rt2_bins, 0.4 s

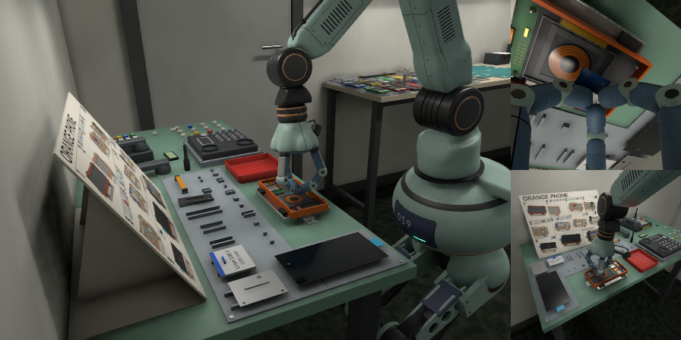R 401 42 46, 0 16 -99, -1 99 16, 7, tips 0 -12 133, 10 5 132, -10 6 133. Base. Camera 739 673 394, -34 -86 -38, -92 38 -4

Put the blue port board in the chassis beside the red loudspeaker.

0 112 150 122 135 128 127 255 128 128 128 128 128 128 127 127 128 128 128 128
